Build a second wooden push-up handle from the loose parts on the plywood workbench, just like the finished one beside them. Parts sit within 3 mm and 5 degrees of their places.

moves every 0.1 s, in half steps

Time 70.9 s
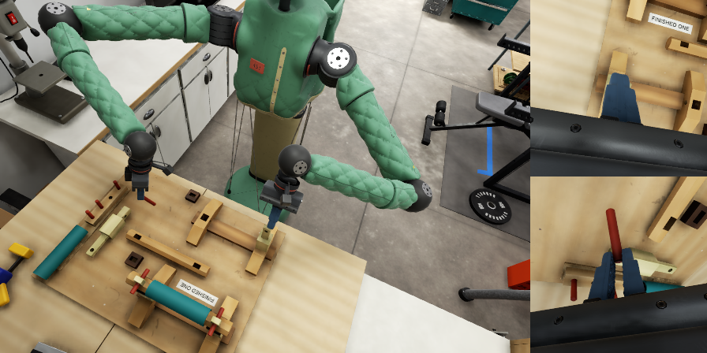C556 R417725373485596477522480405011e350639485 L520698339480585451408500539000e647703379

R619500473503518464500e529526432 L483522506
R623502473503518464500e531538431 L502524504
R625504472502518462500e530540435 L504516504
R621508471502518462500e530544439
R617512471501516464500e532550439
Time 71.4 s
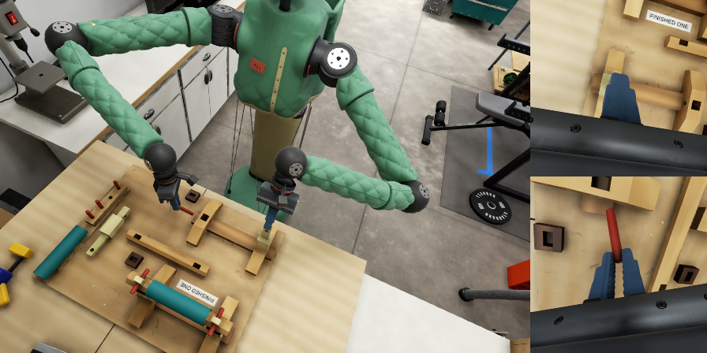C556 R448726366513597480500480402011e357646469 L520701340479584450408500539000e646705379

R613514469501516464500e532556443 L498508500
R613516469502518462500e531558447
R609520472502518462500e533564449
R603520474502518462500e530570457
R597524477502518462500e527576464
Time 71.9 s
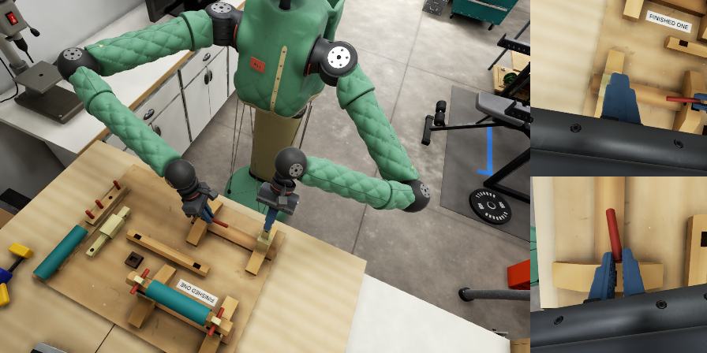C556 R477731357540589478478486403011e365658457 L520701339479584450408500539000e646704379

R584528480501518464500e523578474
R572528481501518464500e520578482
R566536484502518462500e519582486
R551536487501516466500e515582495
R541536490503514470500
